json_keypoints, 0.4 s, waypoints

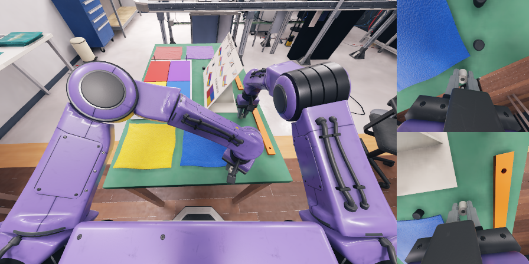R 618 -235 31, 0 0 -100, 3 -100 0, 20. L 315 -137 36, 0 0 -100, -62 -78 0, 20. Base. Head 0 54. Camera 124 0 561, 58 0 -81, 0 -100 0
{"right": {"points": [617.9, -235.3, 151.1, 617.7, -214.9, 31.1, 619.0, -255.2, 31.1]}, "left": {"points": [314.9, -136.7, 156.0, 302.4, -152.4, 36.0, 327.4, -120.7, 36.0]}, "base": [0.0, 0.0, 0.000], "head": [0.002, 0.949]}

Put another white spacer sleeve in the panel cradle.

{"right": {"points": [593.4, -231.4, 197.2, 593.4, -221.2, 77.2, 594.1, -241.3, 77.2]}, "left": {"points": [321.8, -117.7, 207.5, 315.9, -125.8, 87.5, 327.7, -109.4, 87.5]}}
